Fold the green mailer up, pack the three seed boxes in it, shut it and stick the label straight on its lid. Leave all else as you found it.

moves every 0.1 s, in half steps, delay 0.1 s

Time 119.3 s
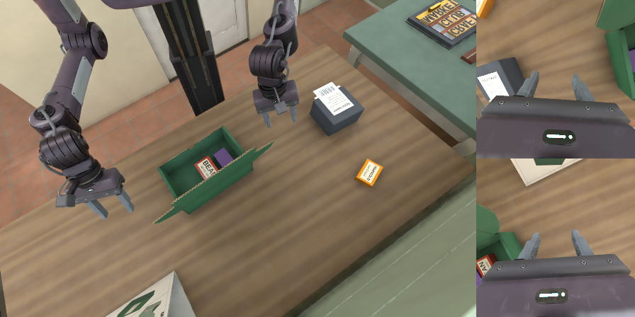C565 R411652281509590458403500478060e389608390 L529656345521597491402520496063e526596439

L602500446517524502500
L602500442515526506500
L602500442512526507500
L602498442510526507500
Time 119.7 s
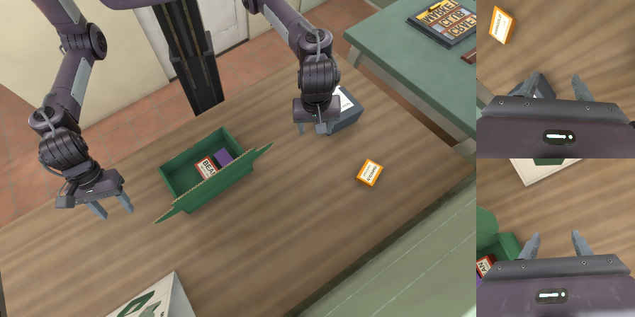C565 R411652280509590458403500478060e389608390 L552656334516599499403516517063e509608416

L603498440509526509500
L602498437506526510500
L603496435504526509500
L594508440502528508500
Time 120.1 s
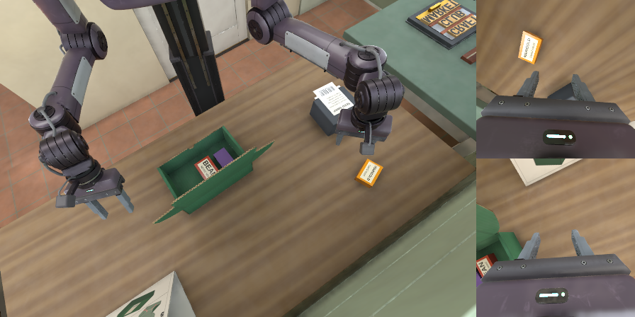C565 R411652280509590458403500478060e389608390 L576656322509600502407508537063e519608391

L577540451500528509500
L550564466499528511500
L520566484497528510500
L501552494496524507500
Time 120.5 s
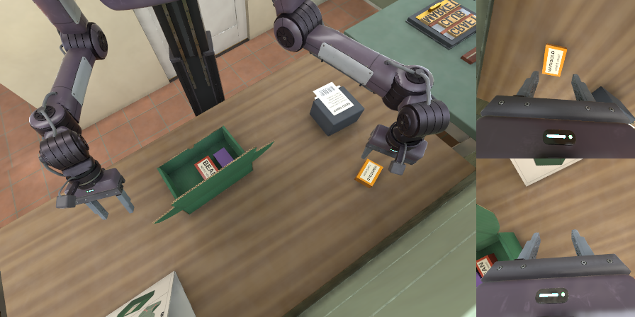C565 R411652280509590458403500478060e389608391 L589668315501600501417501556063e533603382

L493526496498512504500
hold
hold
hold
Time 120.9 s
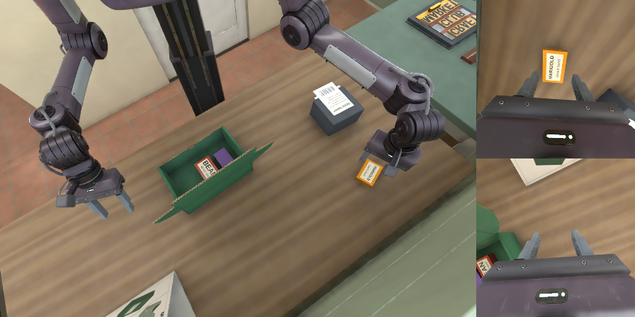C565 R411652280509590458402500478060e389608391 L588672314500600500420500560063e535603382

hold
hold
L496498500
hold
hold
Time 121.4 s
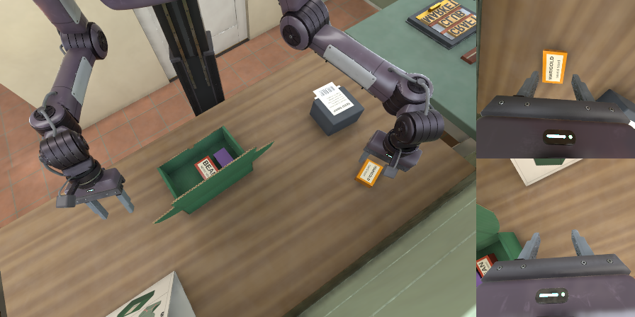C565 R411652280509590458403500478060e389608391 L588672314500600500420500560063e535603382

hold
L499524497500502500519
L500548496
L503548499
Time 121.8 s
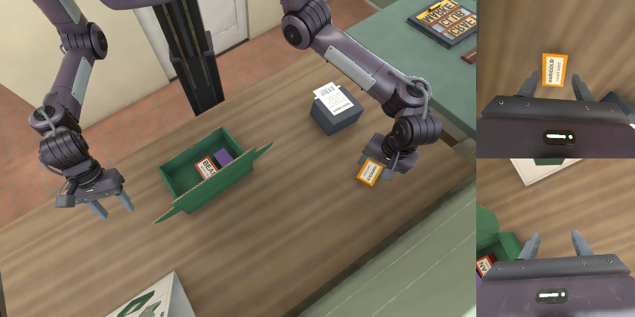C565 R411652280509590458403500478060e389608391 L588677313500600500420499561063e537602382

L500534500
L497520501
L496510503
hold
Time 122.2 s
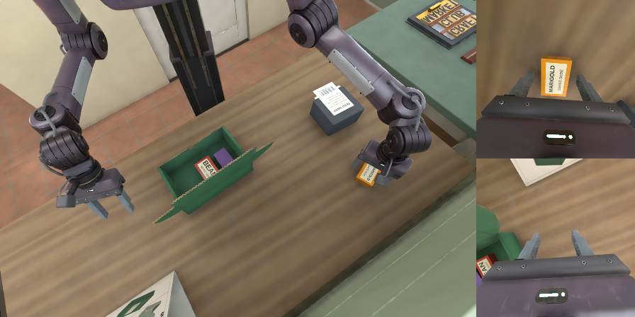C565 R411652280509590458403500478060e389608391 L588683313500600500420500561082e539601381

L499500502
hold
hold
L499496502500500500463
hold
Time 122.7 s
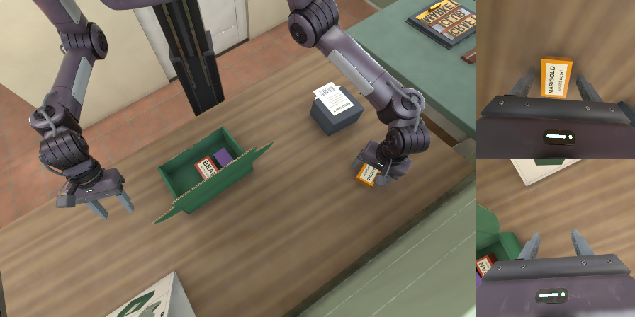C565 R411652280509590458403500478060e389608391 L588683313500600500420499560082e539601381

hold
hold
hold
hold
L496498503
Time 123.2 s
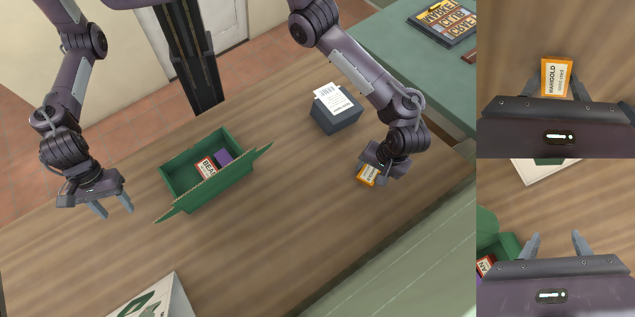C565 R411652280509590458403500478060e389608391 L588683313500600500420500560049e539601381

hold
L497492501500500500495
L497464501
L497432501496500498500
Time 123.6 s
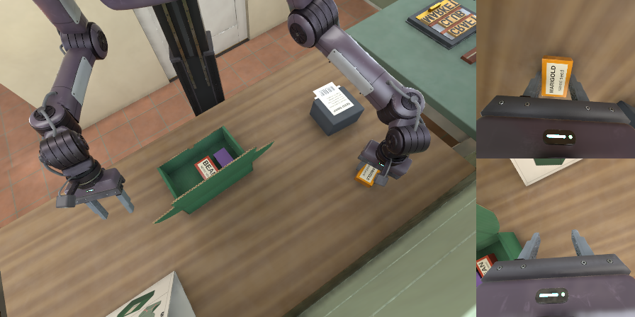C565 R411652280509590458402500478060e389608391 L588682313499600500420499561049e538601382

L497406501490500493500
L493394505485500485500
L469406520484492487500
L440430536485484490500
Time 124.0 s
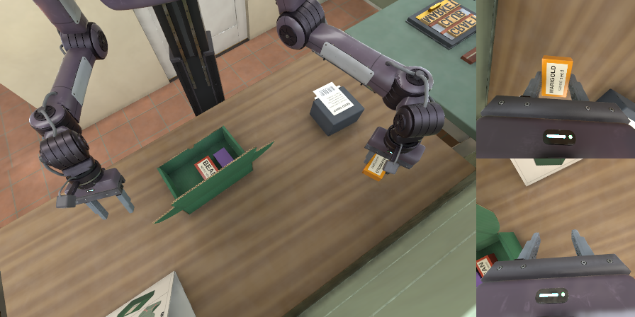C565 R411652280509590458402500478060e389608391 L587662314507599492420511559048e527606387

L417462548485474494500
L404488555487466500500
L398498558486464504500
L398500558488464505500
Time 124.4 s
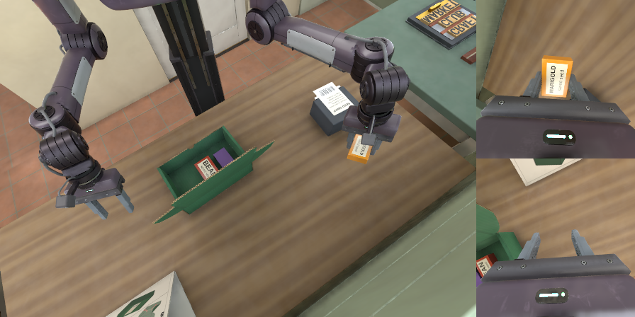C565 R411652280509590458402500478060e389608390 L569655324513598484410519540048e507609405

L399502557489464508500
L401502558490464510500
L401500558492464514500
L401500558492464514500
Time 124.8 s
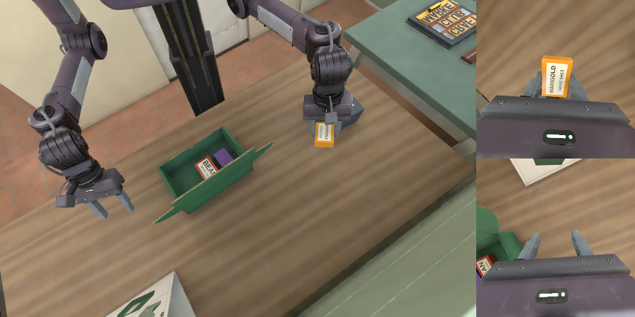C565 R411652280509590458403500478060e389608390 L546655336513597479402515512048e498603429

L399500557494464515500
L401500558496466516500
L402500559497466519500
L401500553500464521500
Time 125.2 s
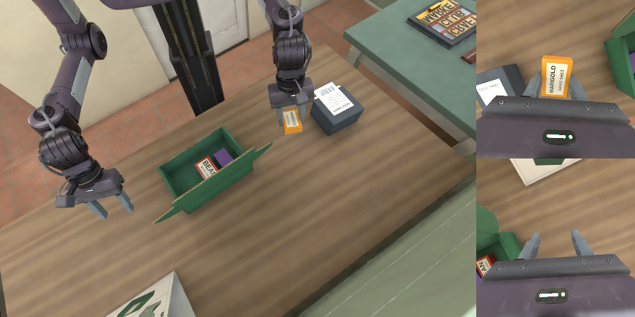C565 R411652280509590458403500478060e389608390 L524655348508597478401504484048e506590451

L396500532502464522500
L394500506505466521500
L402500472508464518500
L408500443510466515500
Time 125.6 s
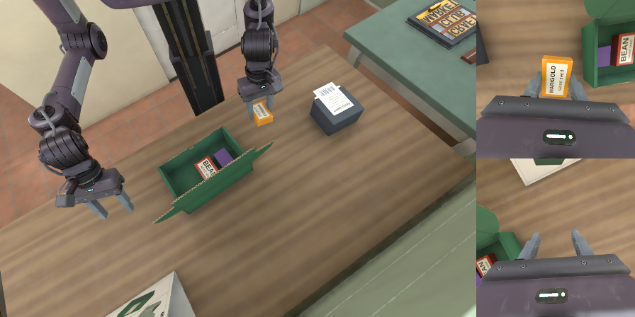C565 R411652281509590458402500478060e389608390 L502655353498598481410490458048e522591448

L409500428510476510500
L408498427509488505500
L409498428508496502500
L411498429509500500500
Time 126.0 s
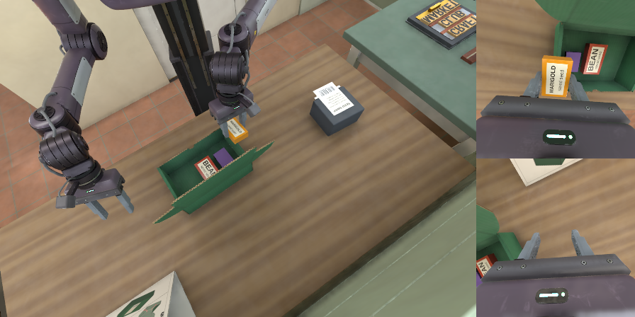C565 R411652280509590458402500478060e389608390 L482655337496599488418490443048e523605421

L411496429507500499500
L411496429508500498500
L411498429508502498500
L415498431506502497500
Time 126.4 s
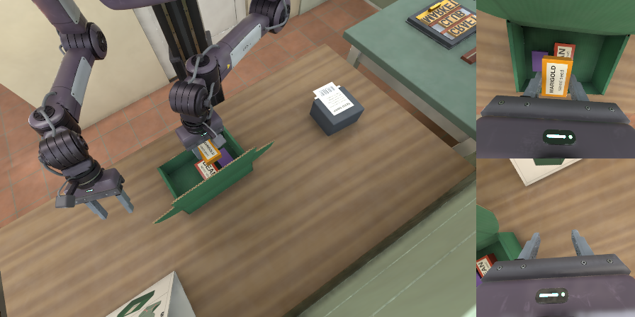C565 R411652280509590458402500478060e389608390 L463655320497600495418495443048e510609396

L432496445506500497500
L452496463505500498500
L476498482503500499500
hold
